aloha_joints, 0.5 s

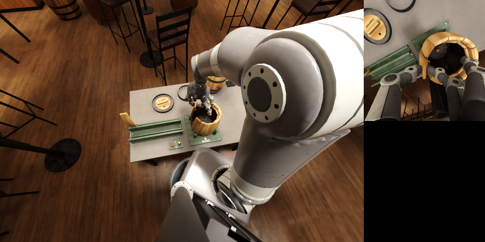R joints -66 15 -25 121 -6 54 103, 381 296 302, 0 -1 -100, 14 -99 1, 9, tips 0 -17 175, 30 95 176, 0 15 178, -30 95 177. Torso joints 831. Base. Camera -6 186 918, 37 20 -91, 47 -88 0
[-1.145, 0.255, -0.440, 2.108, -0.109, 0.946, 1.794, 0.06, 0.000, -0.017, 0.175, 0.030, 0.095, 0.176, 0.000, 0.015, 0.178, -0.030, 0.095, 0.177, 0.831, 0.000, 0.000, 0.000]

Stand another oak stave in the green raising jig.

[-1.111, 0.332, -0.413, 2.149, -0.014, 0.810, 1.780, 0.00, 0.000, -0.003, 0.170, 0.030, 0.095, 0.176, 0.000, -0.007, 0.168, -0.030, 0.094, 0.177, 0.831, 0.000, 0.000, 0.000]
